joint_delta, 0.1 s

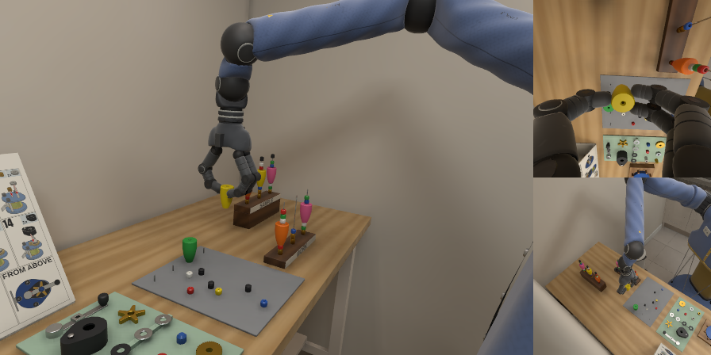R joints 120 9 -117 93 -67 28 -37, 779 72 156, 0 0 -100, -88 -48 0, 26, tips 0 -26 158, 15 22 160, -15 22 160. Torso joints 627. Base. Camera 43 453 393, 81 -55 -22, -54 -84 7

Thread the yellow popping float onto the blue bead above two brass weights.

R526539500536488514491497t500502499i500499500m500499499 B500500500
